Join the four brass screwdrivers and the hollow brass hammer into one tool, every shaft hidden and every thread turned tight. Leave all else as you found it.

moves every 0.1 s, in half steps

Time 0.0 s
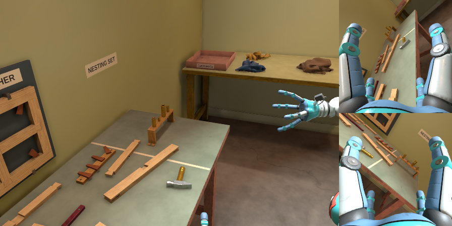C526 R602610476400506507508517598126t500427623i572500623m500572623r428500623e716641452 L515627352507507600599508493126t500573623i573500623m500427623r427500623e549661249

R500498500 L500498500
E502510
E506535
E511562
E514578
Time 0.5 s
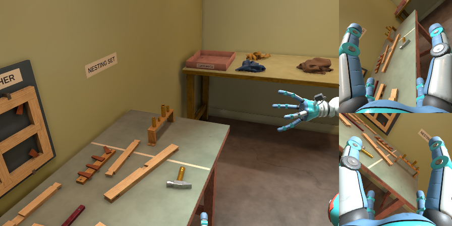C526 R602610476400506507508518598126t500427623i572500623m500572623r428500623e716641452 L515627352507507600599508493126t500573623i573500623m500427623r427500623e549661249

E513570
E508545
hold
hold
hold
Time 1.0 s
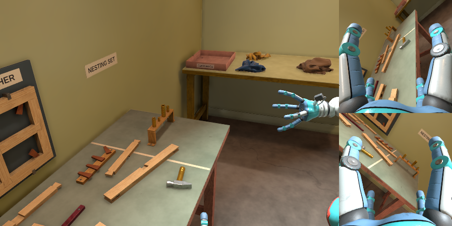C526 R602610476400506507508518598126t500427623i572500623m500572623r428500623e716641452 L515627352507507600599508493126t500573623i573500623m500427623r427500623e549661249

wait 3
R501496499 L501496499
R501488499e499494499 L501488499e503496503
R501476499e499486499 L501478499e503486506
R501466499e497474497 L500466500e503474506
R500458500e499464499 L500456500e501466507
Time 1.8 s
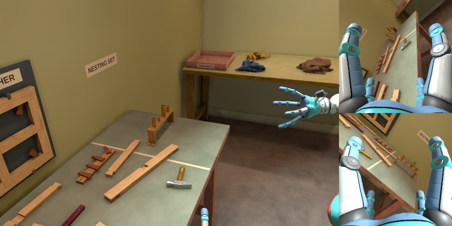C526 R602607476400506507508518598126t500427623i572500623m500572623r428500623e716638452 L515624352507507600599508492126t500573623i573500623m500427623r427500623e549657250

R500448500e497458503 L500448500e497460506
R501444499e497456506 L500444500e494458503
R500450500e499458501 L501450499e497460503
R500456500e499462499 L501456499e501462501
R500458500e499462499 L500458500e501462501
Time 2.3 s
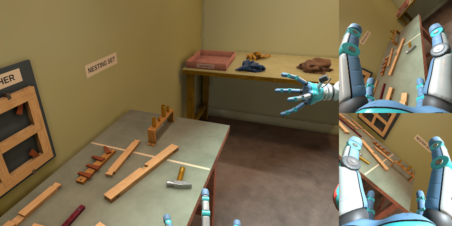C526 R602592476400506507508517598126t500427623i572500623m500572623r428500623e715626453 L515609352507507600599508493126t500573623i573500623m500427623r427500623e548646251

R500458500e499462499 L500458500e501462501
R500460500e500464497 L500460500e504462501
R501456499e500462497 L501456499e501462501
R501458499e500462497 L501458499e504462501
R500458500e499460499 L500458500e501460501
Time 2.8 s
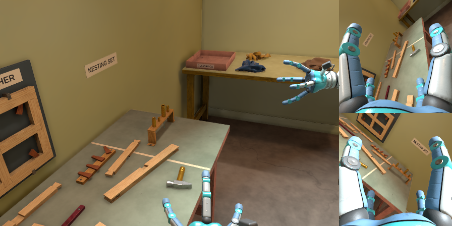C526 R602581476400506507508517598126t500427623i572500623m500572623r428500623e715615453 L515598352507507600599508492126t500573623i573500623m500427623r427500623e548635251

R500456500e499460499 L500458500e501460501
R500456500e499462499 L500458500e501460501
R500458500e499462499 L500456500e501460501
R500458500e500462497 L500458500e501460501
R501462499e500464494 L500464500e507464502
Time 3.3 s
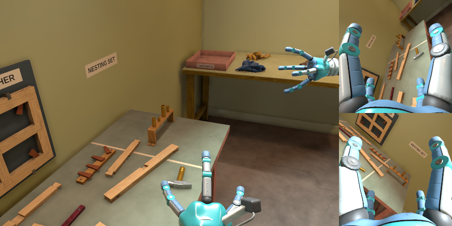C526 R602570476400506507508518598126t500427623i572500623m500572623r428500623e714604453 L515587352507507600599508493126t500573623i573500623m500427623r427500623e548624252

R501472499e500472492 L501474499e511470503
R500486500e500486494 L501486499e507484502
hold
R500498500
hold
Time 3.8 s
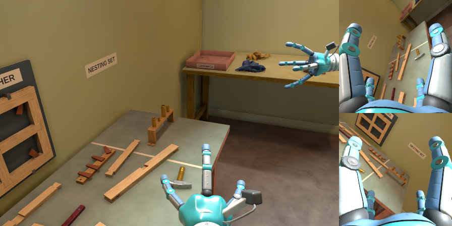C526 R602567476400506507508518598126t500427623i572500623m500572623r428500623e714601452 L515584352507507600599508493126t500573623i573500623m500427623r427500623e550620252

hold
hold
B501500496
B502500487
B504500473
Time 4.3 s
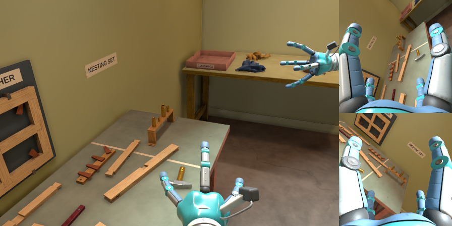C526 R604567477401506510510518598126t500427623i572500623m500572623r428500623e715601451 L514584354509507599599508490126t500573623i573500623m500427623r427500623e548620253

L501496501 B506499460
R503498500 B508499449
B509498440
L500498500 B510497432
B511496429
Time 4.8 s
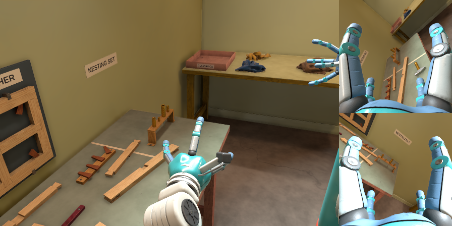C526 R629566481405506531531517593126t500427623i572500623m500572623r428500623e731601434 L515584381530507595595508469126t500573623i573500623m500427623r427500623e528620273

R502498501 B512495428
L501498503 B512494429
R500498500 B512493433
B511491442
B510490449
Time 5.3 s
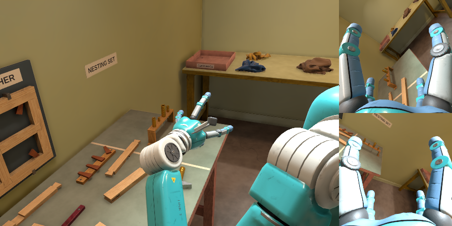C526 R661567480417506555556518581126t500427623i572500623m500572623r428500623e746601406 L524584415555507583583508445126t500573623i573500623m500427623r427500623e506620308

B509489455
L501498498 B507488465
L500498498 B505487475
R498496500 B503487486
R496496499 L497496495 B503486495
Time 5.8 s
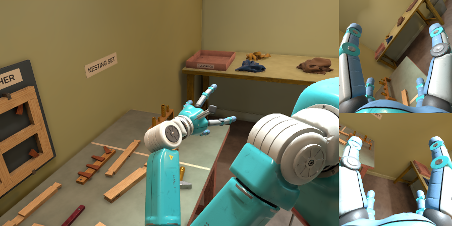C526 R672567478423506564564518575126t500427623i572500623m500572623r428500623e749601393 L529584428563507577577508436126t500573623i573500623m500427623r427500623e499620326

L499496496 B508486497
B517486501
B529486512
B540488519
B548489520
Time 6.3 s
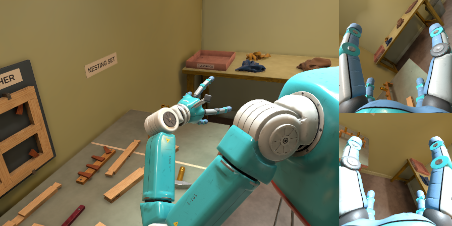C526 R673567491426506567567517572126t500427623i572500623m500572623r428500623e748601400 L529584446566507574574508433126t500573623i573500623m500427623r427500623e496620344

B554490521
B560491521
B563492521
B563493521
B562494521
